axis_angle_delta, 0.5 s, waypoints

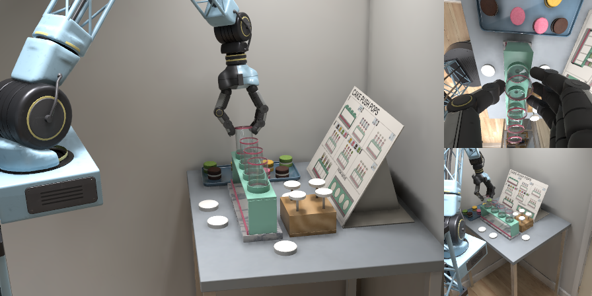R 654 267 205, -1 -20 -98, 96 -27 4, 45, tips 0 -34 176, 30 29 178, 0 35 179, -30 29 178. Base. Camera -34 -1367 761, 34 88 -33, 93 -37 -4

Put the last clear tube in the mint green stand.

position: -0.4 -1.4 -0.9; rotation: 0.97 -0.25 0.01 9.5; gripper: 3.1; thumb: 0.0 0.1 0.0; index: 0.0 0.0 0.0; middle: 0.0 -0.2 0.0; ring: 0.0 0.0 0.0
base: 0.0 0.0 0.0
